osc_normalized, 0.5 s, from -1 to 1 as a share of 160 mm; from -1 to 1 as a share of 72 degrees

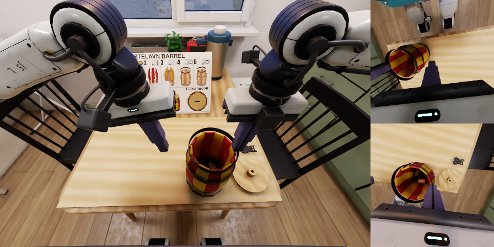R 347 -140 224, 1 2 -100, 4 -100 -2, 3. L 340 55 233, 1 -20 -98, -3 98 -20, 0. Base. Head 0 49. Camera 148 0 538, 66 0 -75, 0 -100 0

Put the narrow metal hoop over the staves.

[0.000, 0.004, -0.017, 0.000, 0.000, 0.000, 0.76, 0.000, 0.000, 0.000, 0.000, 0.000, 0.000, 1.00, 0.000, 0.000, 0.000, 0.000, 0.000]
